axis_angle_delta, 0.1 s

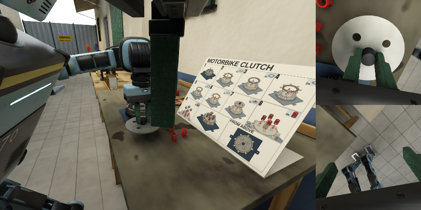R 399 -338 253, 0 0 -100, -35 -94 0, 110. L 441 56 77, 0 0 -100, -98 -21 0, 23. Base. Camera 389 -398 307, 21 91 -36, 98 -22 1

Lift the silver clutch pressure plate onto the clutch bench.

right position: 0.0 0.0 0.0
left position: -0.1 0.1 -3.9; rotation: -0.96 -0.23 -0.14 0.2; gripper: 0.7
base: 0.0 0.0 0.0
